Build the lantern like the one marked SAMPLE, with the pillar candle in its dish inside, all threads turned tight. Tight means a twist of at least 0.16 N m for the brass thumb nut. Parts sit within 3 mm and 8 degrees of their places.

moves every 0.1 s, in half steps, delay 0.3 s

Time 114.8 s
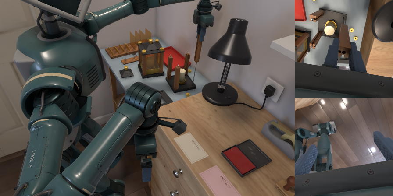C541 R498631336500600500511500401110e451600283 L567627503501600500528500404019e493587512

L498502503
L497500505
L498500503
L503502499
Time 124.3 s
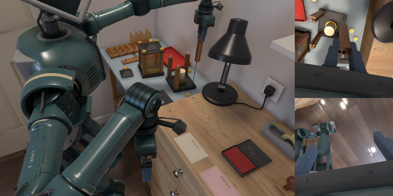C541 R498631336500600500511500401110e451600283 L567627503501600501528501404019e494588511

L504508498
hold
L504508498
hold
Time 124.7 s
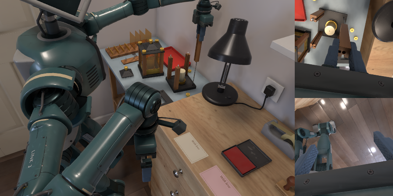C541 R498631336500600500511500401110e450600283 L567627503501600500528500404019e493588512

hold
L503504499
L503500499
L503494499
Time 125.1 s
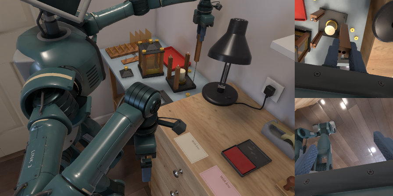C541 R497631336500600500511500401110e451600283 L567627503500600501528501404019e494588511

L502490501
hold
L500496500
hold
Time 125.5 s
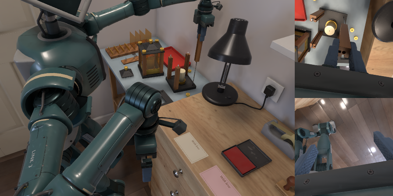C541 R498631336500600500511500401110e451600283 L567626503501600500528500404019e494588511

hold
L498500499
L498498496
L498500496
L499506497
L500510500
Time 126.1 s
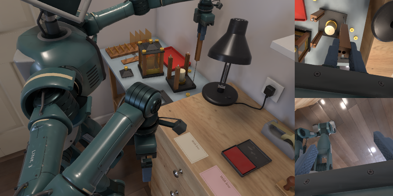C541 R498631336500600500511500401110e451600283 L567626503501600500528500404019e494587511

L500512500
L500512500498500499500
L500512500
L500512500
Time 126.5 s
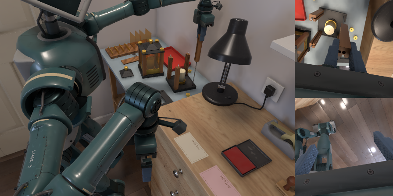C541 R498631336500600500511500401110e451600283 L567627502501600500528500404019e494588512

L501512498
L500510500
hold
hold
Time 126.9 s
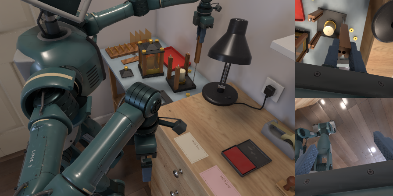C541 R498631336500600500511500401110e451600283 L567630502501600500528499404019e493590513

hold
L500510500
L500526500
L500548500502498501500e495516508
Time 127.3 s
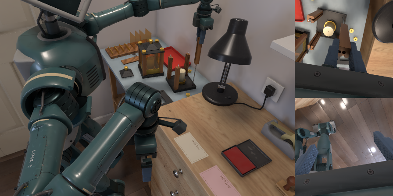C541 R498631336500600500511500401110e451600283 L567631502501600500528499404019e493590513

L500562500
L499572502
L499576502
L498580503
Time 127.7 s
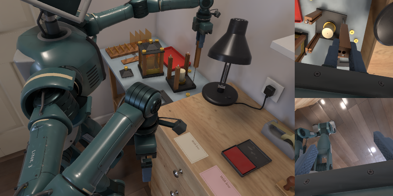C541 R498631336500600500511500401110e451600283 L567639502501600500528500404019e493593514

L498582503
L498578503499500502500
L497570505
L497552505
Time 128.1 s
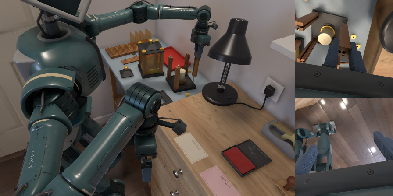C541 R498631336500600500511500401110e451600283 L567654502501600501528501404019e493601515

L498536506
L498524506
L499516504497498501500e500502500
L499510504e496498502
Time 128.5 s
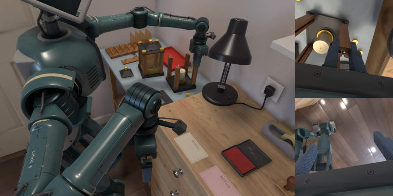C541 R498631336500600500511500401110e451600283 L567665502501600501527501404019e493606515

hold
hold
hold
L500500500500500500500
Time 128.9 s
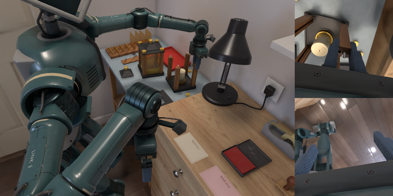C541 R498631336500600500511500401110e450600283 L567667502501600501528501404019e493606515

hold
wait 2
L501498503500500500513
hold
L500500500
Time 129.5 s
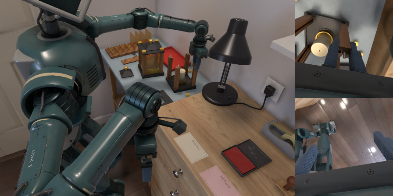C541 R498631336500600500511500401110e450600283 L567667502501600501528501404019e493606515

hold
hold
hold
L499488502497500501500
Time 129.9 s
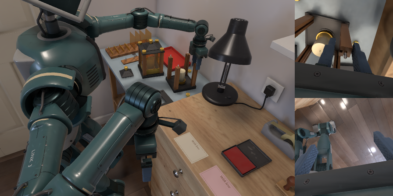C541 R498631336500600500511500401110e450600283 L567667502501600501528501404032e493606515

L499472504
L499448504
L497434505500498500486
L483438515500492500500
L468456531500486500500
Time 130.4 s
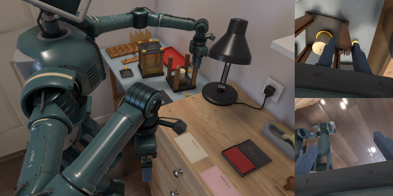C541 R498631336500600500511500401110e450600283 L567664502501600500528500404032e493605515

L447476552500476500500
L431488565501468503500e433492573
L421492573501464503500e422490576
L420492575500462500500
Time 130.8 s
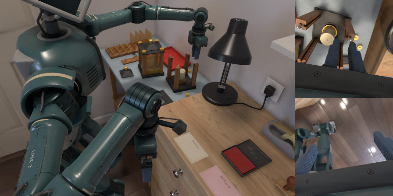C541 R498631336500600500511500401110e450600283 L562652507501600500535500406018e486600524

L422492576500462500500
L422492576499462502500
L422492576499464502500
L420492575501464503500
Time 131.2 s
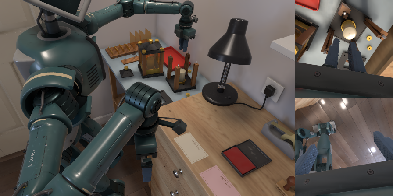C541 R498631336500600500511500401110e450600283 L546651521502600500559499419018e470599539

L420492575501464503500
L420492575499464502500
L422494576500462500500
L422500576502462501500
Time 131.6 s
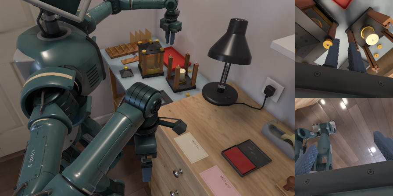C541 R498631336500600500511500401110e450600283 L531649535501600500576499435018e457599546

L423514574501464503500
L424526572499466502500
L426538569500466500500
L428546566500466500500
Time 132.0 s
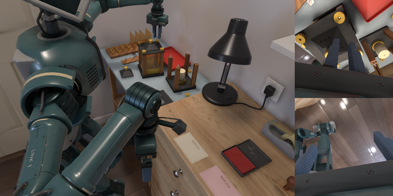C541 R498631336500600500511500401110e450600283 L512649552500600500592500460018e436600551

L428550566500466500500
L430548567500466500500
L429548568502466501500
L429550568502468501500e459502497
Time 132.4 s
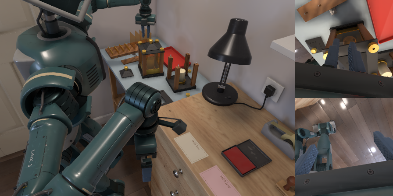C541 R498631336500600500511500401110e450600283 L497657566500600500599500484018e422601551

L430548567500468500500e464504496
L430548567500466500500e472504496
Re502500501 L430548567500466500500e479502496
L431550565500468500500
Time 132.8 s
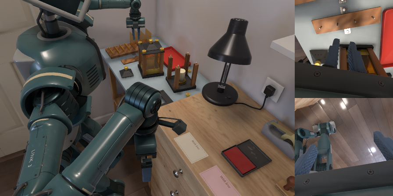C541 R498631336500600500511500401110e451600283 L482667580500600500600500508018e413601550

L435546563500470500500
L438542558500472500500
L455530543500480500500
L473520527502486501500
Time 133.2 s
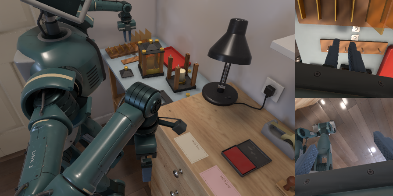C541 R498631336500600500511500401110e451600283 L467678594500600500595500532018e410602550

L490508512
hold
L500500500
hold
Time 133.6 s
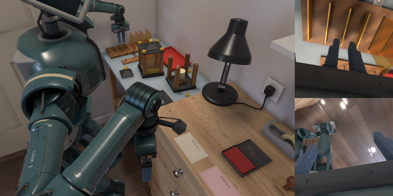C541 R498631336500600500511500401110e451600283 L458683602500600500590500544018e411602550

L500504500
L501514498
L501528498498502499500
L501540498
L501546498501502498500
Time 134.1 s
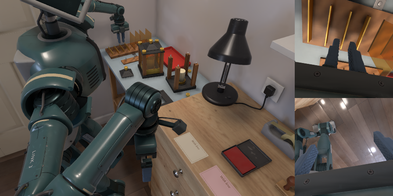C541 R498631336500600500511500401110e451600283 L458684602500600500590500544018e412602550

L503542499
L500532500500502500500
L501518498
hold
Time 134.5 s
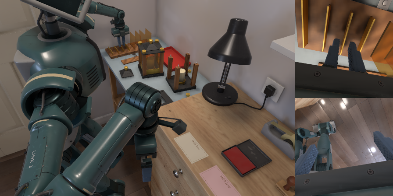C541 R498631336500600500511500401110e451600283 L459692601500600500590500543018e416603551

hold
L500500500500500500482
hold
hold
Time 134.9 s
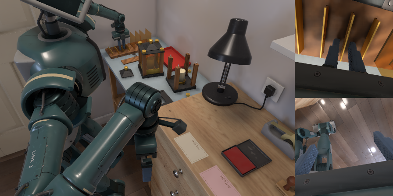C541 R498631336500600500511500401110e451600283 L459696601500600500591500542018e417603551

hold
hold
hold
hold
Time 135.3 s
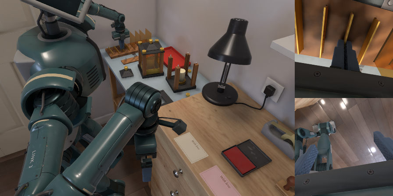C541 R498631336500600500511500401110e451600283 L459696601500600500591500542002e417604551

hold
L500486500
L500470500
L502454497500502500500
L509446489500506500500
L529444474500516500500
L546444459500526500500
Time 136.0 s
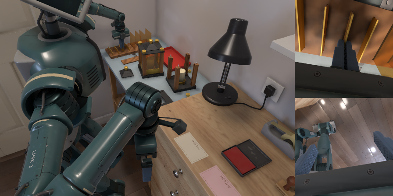C541 R498631336500600500511500401110e451600283 L459692601500600500591500542002e414603550

L559440446500534500500
L565434437500538500500
L566432436500540500500
L568432437500540500500
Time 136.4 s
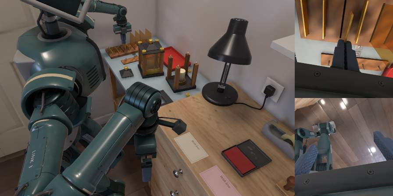C541 R498631336500600500511500401110e451600283 L466680595500600500595500530002e411601550

L567434438498540499500
L568434437498538499500
L565434437500538500500
L566434436500540500500
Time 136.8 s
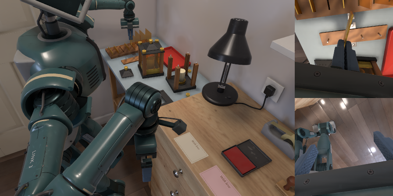C541 R498631336500600500511500401110e451600283 L480666582500600500600500501002e413601550

L568436437500540500500
L569436435500540500500e561492502
L570440433500540500500e567486500
Re496494499 L571446432498542499500e572484497
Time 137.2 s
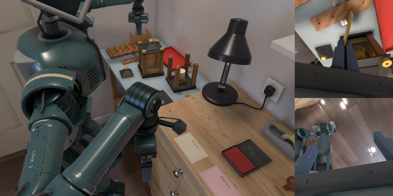C541 R498631336500600500511500401110e451600283 L494652569500600500596500473002e422601551

L575464429498544499500e576488490
L579480427500548500500e580490488
L581500427500552500500e583492483
L584518426500554500500e582494477
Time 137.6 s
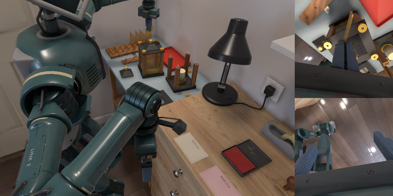C541 R498631336500600500511500401110e450599283 L509640555500600499584499446002e437599551

L584528426498556499500
L583526428499556497500
L578522429501550498500
L569518435501540498500
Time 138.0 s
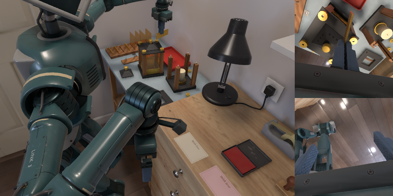C541 R498631336500600500511500401110e451600283 L526641540499600500558500419002e455597546

L551514447500522500500
L530514465
L514520483498498499500
L503526495
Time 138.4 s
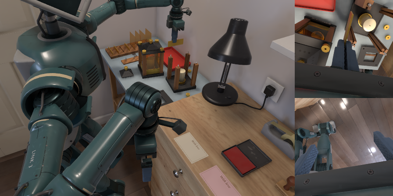C541 R498631336500600500511500401110e451600283 L542645526499600500528500404002e470598539

L500518500
hold
L500500500
hold
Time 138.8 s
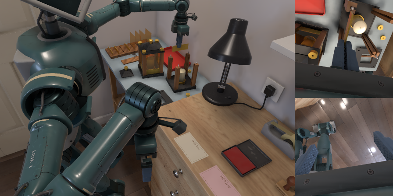C541 R498631336500600500511500401110e451600283 L544650523500600499528499404002e471600538

hold
L498504499502500501500
L499508497
L499510497503500499500
L499510497503500499500
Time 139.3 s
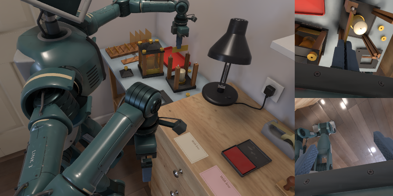C541 R498631336500600500511500401110e451600283 L544650523499600500528500404002e471600538

L498510496
L498512496502500501500
L499512497503500502500
L499510497
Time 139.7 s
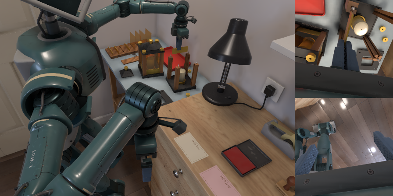C541 R498631336500600500511500401110e451600283 L544653522499600501528501404002e471601538

L499508497
L500508500
L499508502
L500508500
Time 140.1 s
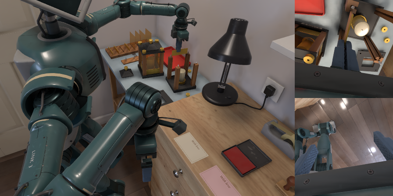C541 R498631336500600500511500401110e451600283 L544655522498600503528503404002e472602537

L500508500
L500506500
hold
L500500500
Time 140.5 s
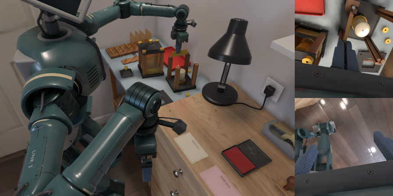C541 R498631336500600500511500401110e451600283 L544657522499600503528503404002e472602537

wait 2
L500510500
L500522500
L500544500
L500564500e501516498
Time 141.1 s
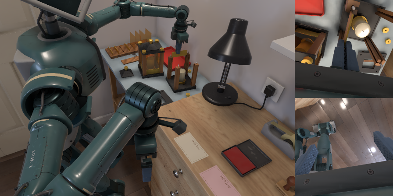C541 R498631336500600500511500401110e451600283 L544658522499600503528503404002e472603537

L500576500
L500576500
L500578500
L500578500
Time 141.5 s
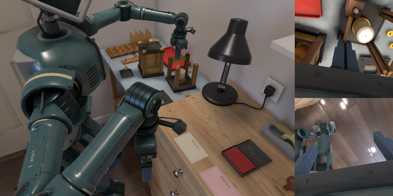C541 R498631336500600500511500401110e450600283 L544670522498600503528503404002e472606537

L500570500
L500556500
L500540500
L500526500
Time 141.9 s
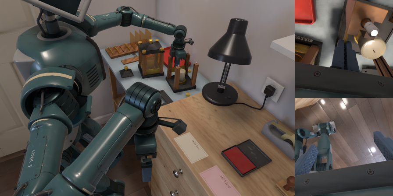C541 R498631336500600500511500401110e450600283 L544686522498600503528503404002e474613535

L500514500
hold
hold
L500500500500500500511
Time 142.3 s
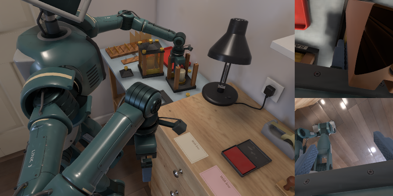C541 R498631336500600500511500401110e450600283 L544692522499600503528503404002e474616534

hold
hold
hold
hold
hold
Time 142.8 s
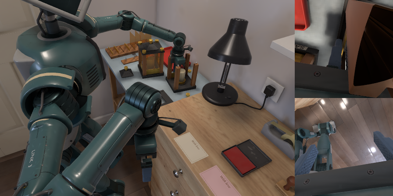C541 R498631336500600500511500401110e450600283 L544692522499600503528503404013e474616534

hold
L500488500
L500470500
L500440500e492470512
L500418500e491460513
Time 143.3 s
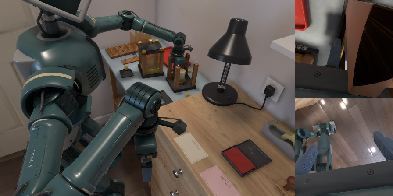C541 R498631336500600500511500401110e450600283 L544692522499600503528503404013e474616534

L496402507500496500500e487458516
L490398515500492500509e481458518
L478402531500484500500
L466414545500476500500
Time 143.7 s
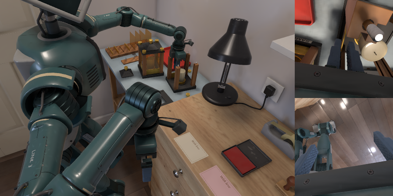C541 R498631336500600500511500401110e450600283 L544679522499600503528503404013e472609537

L454434563500466500500
L445456577500458500500
L438472584500452500500
L438480584500452500500
